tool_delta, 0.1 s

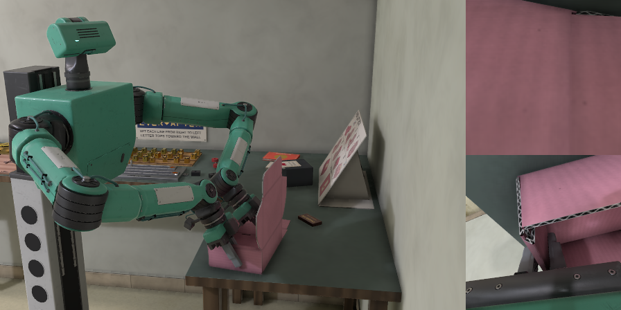R 7 683 1285, 48 87 -10, 34 -8 94, 14. L 102 696 1483, 66 71 -24, 34 0 94, 3. Base. Camera 714, 0 29 96, 100 1 0

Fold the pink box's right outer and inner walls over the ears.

R494500495497490502493 L513499511502504502497 B500500501
